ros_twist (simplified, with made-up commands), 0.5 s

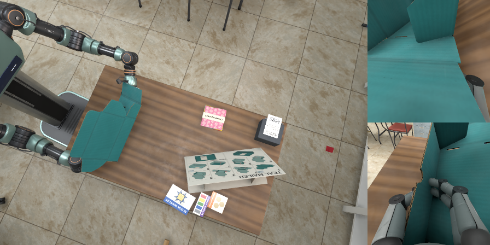R 508 6 62, -10 85 -52, 97 20 13, 0, tips 0 -8 143, 12 7 144, -12 9 146. L 572 197 72, 32 -83 -46, -82 0 -57, 58, tips 0 37 146, 12 -40 147, -12 -36 147. Base. Camera 1027 -61 1327, -11 22 -97, 90 43 -1

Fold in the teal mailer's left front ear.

right_twist: {linear: {x: -0.001, y: 0.000, z: 0.002}, angular: {x: 0.00, y: 0.00, z: 0.00}}
right_gripper: {position: 0.000}
right_thumb: {thumb_x: 0.000, thumb_y: -0.019, thumb_z: 0.015}
right_index: {index_x: 0.000, index_y: 0.015, index_z: 0.008}
right_middle: {middle_x: 0.000, middle_y: 0.019, middle_z: 0.014}
left_twist: {linear: {x: -0.002, y: 0.000, z: 0.001}, angular: {x: -0.01, y: 0.01, z: -0.01}}
left_gripper: {position: 0.059}
left_thumb: {thumb_x: 0.000, thumb_y: 0.002, thumb_z: 0.000}
left_index: {index_x: 0.000, index_y: 0.004, index_z: 0.000}
left_middle: {middle_x: 0.000, middle_y: -0.003, middle_z: 0.000}
cmd_vel: {linear: {x: 0.000, y: 0.000}, angular: {z: 0.000}}
